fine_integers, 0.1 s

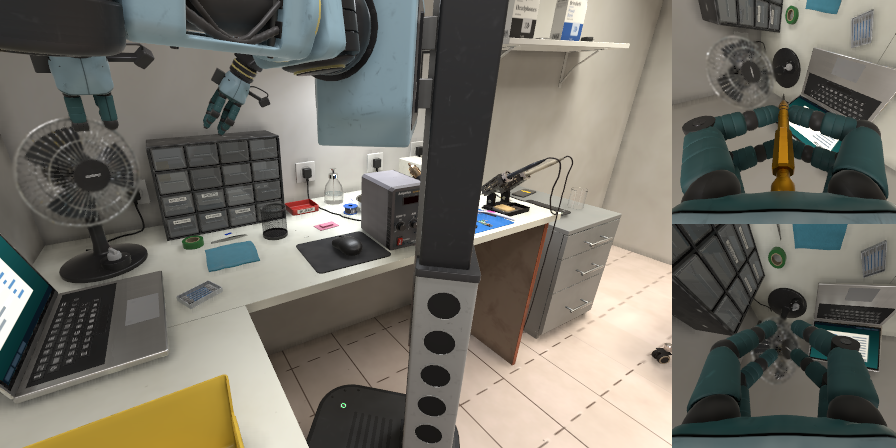R 464 -136 1119, 57 14 -81, -54 81 -24, 14, tips 19 -15 131, 19 15 131, -19 15 131, -19 -15 131. L 460 200 1170, 55 -42 -72, -57 43 -69, 4, tips 19 10 109, 19 -11 109, -19 -6 107, -19 6 107. Base. Camera -57 646 1214, 24 -89 -39, -97 -25 -2
46370,-13635,111943,-8179,23806,-774,1369,1851,-1462,13101,1857,1527,13130,-1857,1518,13133,-1857,-1544,13142,46030,20007,116958,-11736,23654,-9567,419,1856,966,10901,1857,-1073,10912,-1857,-556,10722,-1857,583,10688,0,0,0

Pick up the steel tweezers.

46299,-13654,111975,-8169,23788,-755,1375,1851,-1483,13107,1857,1516,13134,-1857,1507,13138,-1857,-1532,13147,45951,19983,116992,-11730,23650,-9552,0,1856,451,10589,1957,-179,10223,-1857,-99,10372,-1857,129,10340,2769,2785,649
